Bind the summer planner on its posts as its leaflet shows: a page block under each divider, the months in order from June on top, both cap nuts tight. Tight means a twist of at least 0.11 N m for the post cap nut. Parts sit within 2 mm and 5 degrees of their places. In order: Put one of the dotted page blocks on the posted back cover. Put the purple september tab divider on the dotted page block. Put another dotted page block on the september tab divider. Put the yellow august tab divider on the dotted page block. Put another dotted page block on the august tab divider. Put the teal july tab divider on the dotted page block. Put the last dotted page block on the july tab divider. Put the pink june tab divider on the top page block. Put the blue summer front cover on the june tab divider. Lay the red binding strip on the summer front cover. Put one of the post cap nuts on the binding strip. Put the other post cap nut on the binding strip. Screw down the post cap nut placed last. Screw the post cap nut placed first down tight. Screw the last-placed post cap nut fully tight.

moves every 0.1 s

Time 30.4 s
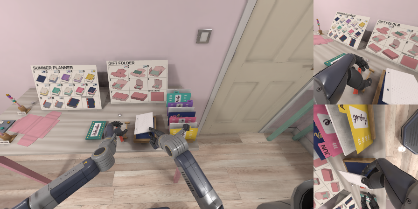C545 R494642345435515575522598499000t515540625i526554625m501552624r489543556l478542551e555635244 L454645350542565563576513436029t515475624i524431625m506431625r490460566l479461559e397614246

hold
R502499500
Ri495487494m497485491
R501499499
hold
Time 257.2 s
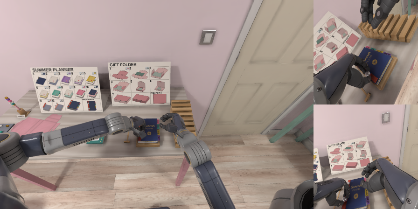C545 R508621342434561544541480589013t515533624i524561626m506561625r490540566l479539560e561634234 L478647344499600500448500415011t515467624i524441625m506442625r490457556l478458551e397583286

L500500499500534499500t499490497
L500500499500531500500t499490497i498506498m500505498
L500500499500530500500
L500500500500530500500
L500500500500530499500e507524499
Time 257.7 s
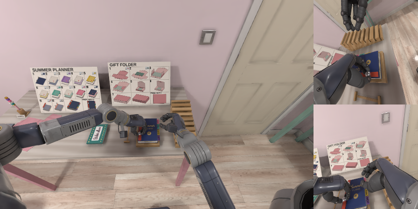C545 R508621342434561544541480589013t515533624i524561626m506561625r490540566l479539560e561634234 L478647344499600500410499457011t515467624i523440625m506442625r490457556l478458551e395576287

L500500499500529499500e511532499
L500500499500519500500
L500500499500507500500
L500500499500502500500
hold
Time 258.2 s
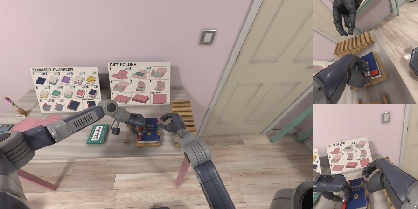C545 R508621342434561544541480589013t515533624i524561626m506561625r490540566l479539560e561634234 L478647344500600500402500479011t515467624i523440625m506442625r490457556l478458551e398584287

hold
Rt500497500i500503499m500503500 Lt498493498i499505499m500503499
Rt500495500i500505499m500506500 Lt499497499i500502499m500501499
Ri500505500m500505500 Lt500501500i500499500m500499500
Lt500502500i500498500m500498500
Lt500503500i500497500m500497500
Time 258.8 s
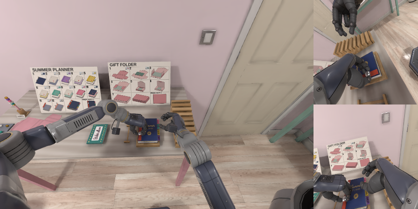C545 R508621342434561544541480589023t514528624i524566625m506566625r490540566l479539560e561634234 L478647344500600500402500479014t515469624i524439625m506440625r490457556l478458551e398584287

Lt500504500i500496500m500496500
Lt500505500i500493500m500491500r500502503l500500502
Li500495500m500493500r500502506l501502505
Lr500502506l501503505
Lm500499500r500500503l501502505
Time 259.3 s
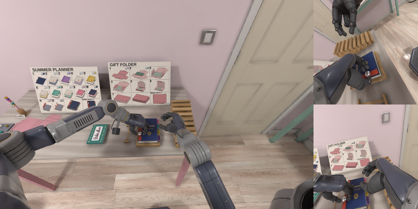C545 R508621342434561544541480589023t515528624i524566626m506566625r490540566l479539560e561634234 L478647344500600500402500479027t515474624i524432625m506431625r490460561l478460555e399584287

L501499499t500501500r500500502l500500503
L501497499r500500502l500500502
R500500499 L501494499l500500502
R498502502505496497500 L500488499r500500502
R494506505509491493500 L500484499500499500500r500500502
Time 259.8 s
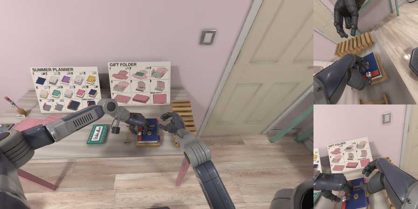C545 R508621342434561544538477590023t515528624i524566626m506566625r490540566l479539560e561634233 L478645344500600500402500479028t515475624i524432625m506431625r490460564l478461559e398583287

R492508507511490491500 L500487500501494497500
R492507507512490491500 L499493502502488494500
R493507507512490491500 L498496502502485494500
R493507507512490491500 L498496501502484494500
R493507507511489491500 L499496501502485493500
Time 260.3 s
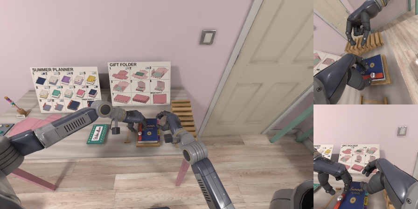C545 R503626347436563545514453587023t515528624i524566626m506566625r490540566l479539560e561634234 L478640345509600504409509459028t515475624i524432625m506431625r490460566l478460559e393584281

R493508507511489491500 L499497502503485493500
R493508507512490491500 L499497502503484493500e492501488
R493508507512490490500 L499496501502485493500
R493507507512490490500 L499496501502485494500
R493507506512489491500 L499497501502485494500
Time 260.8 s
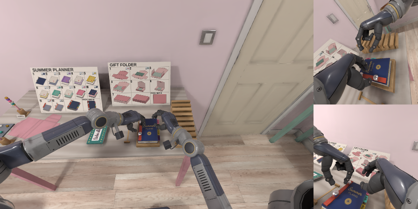C545 R499630352439565546488435575023t515528624i524566626m506566625r490540566l479539560e557635238 L477639347519597512427522435028t515475624i524432625m506431625r490460566l478460559e389586274

R493509506512489491500 L499497502503485493500
R494510506512490491500 L500499501503485493500
R495513504512490491500 L500503501502487494500
R497516503512489491500 L500508501501490496500
R499519501511489491500 L500507500501494498500
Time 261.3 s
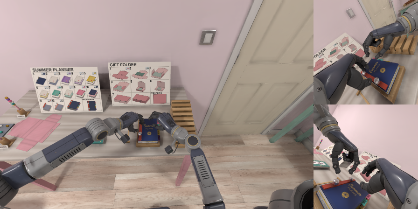C545 R496638355440564548462425554023t515528624i524566626m506566625r490540566l479539560e551635243 L477640349526594522449533421028t515475624i524432625m506431625r490460566l478460559e392600265

R500521500511491491500
R500518499508494494500
R501512499
R501509499501499499500
R500508499
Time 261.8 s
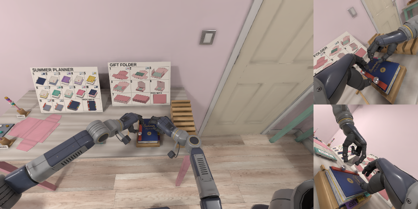C545 R496646355441564549451423541023t515528624i524566626m506566625r490540566l479539560e548635245 L477641349526594523451533420028t515475624i524432625m506431625r490460566l478460559e392602263

R500504499
Rt500497501
Rt501495501
hold
Rt501494501
Rt501493502 Lt512495500i501490501m500496501r500500501
Rt501492502 Lt537477493i502468499m500482504r500501513l501502504
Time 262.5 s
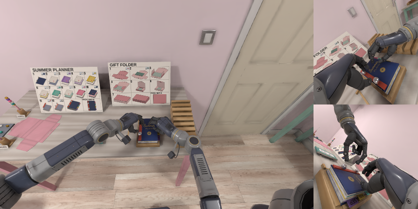C545 R496647355441564550451423541021t515531624i524566626m506566625r490540566l479539560e548635246 L477641349526594523450533420029t517474624i524430626m506431625r490460566l478460559e392602263

Lt550458479i503444487m500448499r497478546l497494528
Rt501491501 Lt539444463i502440474m499434487r492427549l489462544
Lt506441455i501458474m498438473r493397516l478427527
Rt500490501 Lt490458467m498464476r495416486l482428502
Lt489479483l494456487
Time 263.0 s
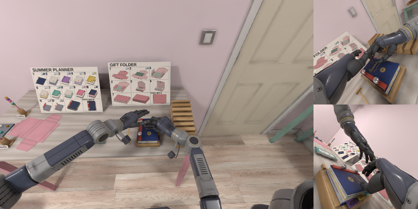C545 R496647355441564550451423541022t515530624i524566626m506566625r490540566l479539560e548635246 L477641349526594523450533420032t563402578i527360600m505352607r482365607l460397600e392602264

Rt500490502 Lt495497499i497507507m500501502r500492493l500489493
Rt501490502 Lt497513510i491536525m499539522r501518513l501503502
Rt501489502 Lt491528514i490568529m500588511r504570518l506535512
Lt480540510i494580517m501597474r507597486l515569495
Lt468546497i499560502m502566453r507579452l517568468
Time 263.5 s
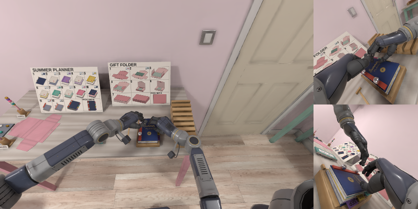C545 R496646355441564550451423541022t515529624i524566626m506566625r490540566l479539560e548635246 L477641349526594523450533420000t548421588i516420629m504433616r486425617l471420603e392602264

Rt500488502 Lt474534493i501530496r504536454l506541458
Lt485518494l505510471
Lt494506497i499500500m501502493r500501493
Rt500488502 L501501500t496501498i500501500m501500495r500499495l501500496
L501508500500500501500t497501498r500499496
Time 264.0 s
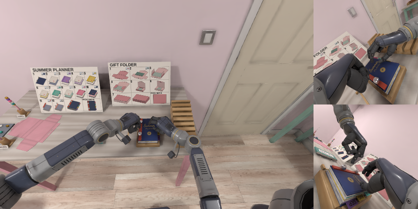C545 R496646355441564550451423541023t515529624i524566626m506566625r490540566l479539560e548635246 L477641349526594523450533420000t523455582i517451625m506457576r490460568l477461561e392602264

Rt500487502 L501515499t499501498
L501515499t499500499
Rt500487501 L500512499500501500500e500500501
L500509500e499498502
Rt501486501 L501506500e501501501
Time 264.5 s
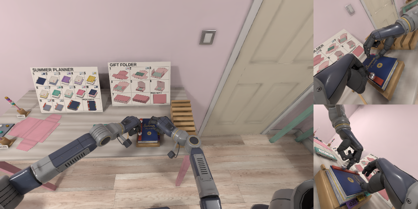C545 R496646355441564550451423541023t515528624i524566626m506566625r490540566l479539560e548635246 L477648349525594523449533420000t521456580i517452625m507456574r490460566l477462559e393604263

L501503499e501502500
hold
L500500499
Rt500486501
hold
L503499495
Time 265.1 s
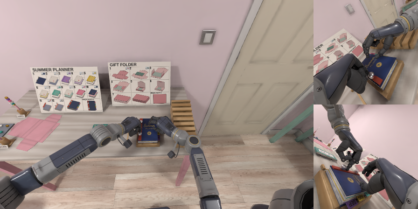C545 R496646355441564550451423541024t515527624i524566626m506566625r490540566l479539560e548635246 L477649349525594523449533420000t521456580i517451625m507456574r490460566l477462559e394604263

L505499490i500501500
Rt500486502 L507499490
L508499492
L507499492500500500500i501505498
L505499491
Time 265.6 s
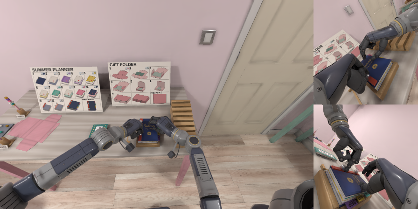C545 R496646355441564550451423541024t516527624i524566626m506566625r490540566l479539560e548635245 L480648344525594523450533420000t521456580i517449625m507456574r490460566l477462559e395608260

Rt499487502 L503499492i501506498
L500500493i501505498
L497500494
L495500495
L493500497i500501500
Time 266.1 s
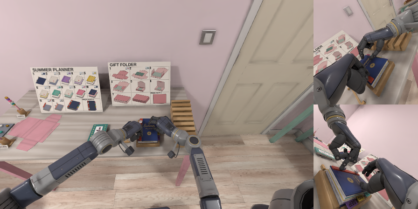C545 R496646355441563550451423541024t515527625i524566626m506566625r490540566l479539560e548635246 L480648342526594523450533420000t521456580i518455623m507456574r490460566l477462559e395609257

L492500499
Rt499486501 L491500501
L489500504i499498501
L489500506
L492500507i499496502
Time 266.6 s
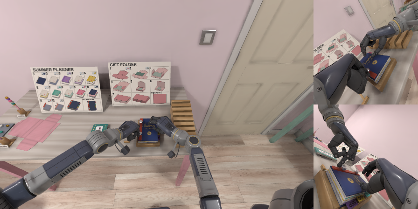C545 R496646356441563550451423541024t515527624i524566626m506566625r490540566l479539560e548635246 L476648342525594522450533420000t521456580i518458623m507456574r490460566l477462559e393606257

R501505499 L495500507i498493502
L496499508i498492503e497492508
L499499508i498493503e498493508
L502499507i498493503e500496507
L504499505i498494502
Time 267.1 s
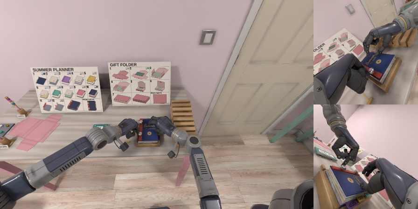C545 R496646355441564550451423541024t515527624i524566626m506566625r490540566l479539560e548635246 L474648346525594523450533420000t521456580i517453624m507456574r490460566l477462559e391603260

L506499503i498494502
L507500502
L507500501
L507500499i499500500
L508499497
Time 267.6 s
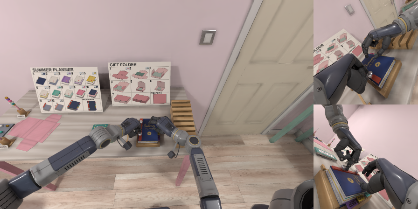C545 R496646355441564550451423541024t515527624i524566626m506566625r490540566l479539560e548635246 L477648347525594523450533420000t521456580i516448626m507456574r490460566l477462559e393605261

L508499495i500501500
Rt500487502 L507500494i500502499
L505500494
L504499493i500502500
L502499493i500504499
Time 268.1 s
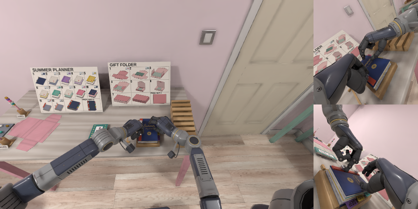C545 R496646355441564550451423541024t515528625i524566626m506566625r490540566l479539560e548635246 L480648344525594523450533420000t521456580i516446626m507456574r490460566l477462559e395608260

L500500493
L498500494i500506498
Rt499486501 L496500495i501506498
L494500497i501507498
L492500499
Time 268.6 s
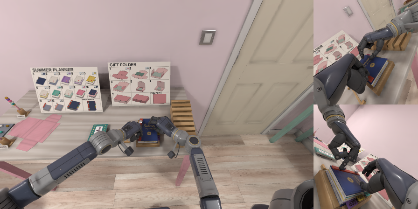C545 R496646355441563550451423541024t515528624i524566626m506566625r490540566l479539560e548635246 L479648341526594523449533420000t521456580i518455624m507456574r490460566l477462559e394609257

L491500501
Rt499486501 L489500504
L489500506i499498501
L491499507i499497501
L494499507i499496501
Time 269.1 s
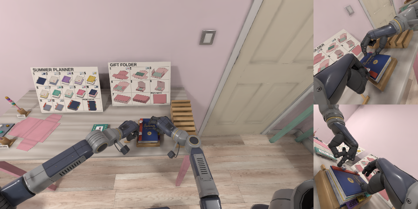C545 R496646356441564550451423541024t514527624i524566626m506566625r490540566l479539560e548635246 L475649343525594522449533420000t521457580i518458622m507456574r490460566l477462559e392605257

L496499508i499497501
L499499508i499497501
Rt500487502 L502499507i499496501
L503499506
Rt500488502 L505499504i499495502
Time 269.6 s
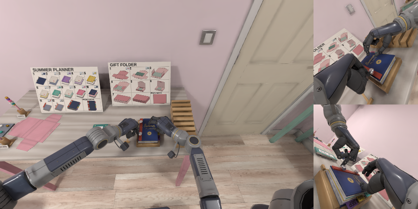C545 R496646355441564550451423541024t515527624i524566626m506566625r490540566l479539560e548635246 L474649346525594523450533420000t521457580i518457623m507456574r490460566l477462559e392603260

L507499502i498494502
L509499501
L510499499i498493502
L511500497i498494502
Rt500488502 L510500495
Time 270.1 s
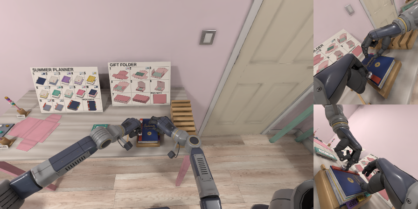C545 R496646355441564550451423541024t515528624i524566626m506566625r490540566l479539560e548635246 L478649346525594523450533420000t521456580i516447626m507456574r490460566l477462559e394606261

L509499493i499499500
L506499493i500501500
Rt500487501 L504499493i500503499
L502500494i500505499
L500500494
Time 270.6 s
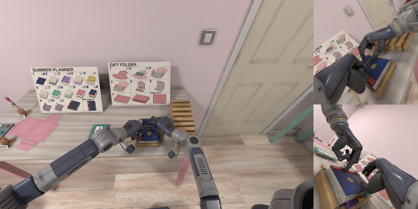C545 R496646355441564550451423541023t515528624i524566626m506566625r490540566l479539560e548635246 L480648343525594523450533420000t521456580i516447626m507456574r490460566l477462559e396609259

L498500494i500505499
L496500495
L494500496
L492500498i500503499
L493500500i500504499
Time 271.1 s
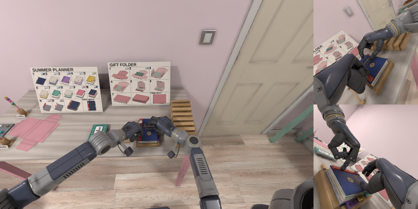C545 R495646355441563550451423541023t516528624i524566626m506566625r490540566l479539560e548635246 L479648341526594522449533420000t521456580i517448626m507456574r490460566l477462559e394608256

Li500504499
Rt499487502 Li500505499
Li501507498
L494500502
L493500503i501506498
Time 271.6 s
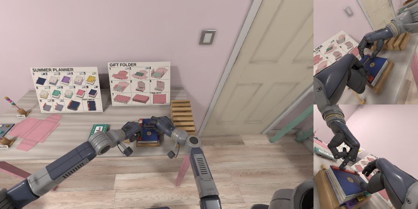C545 R495646355441563550451423541023t515528624i524566626m506566625r490540566l479539560e548635246 L479648341526594522449533420000t521456580i518454624m507456574r490460566l477462559e394608257

Rt499486501 L490500504
L488500505i500501500
Rt499486501 L490500506i500499500
L493500507
L495499508
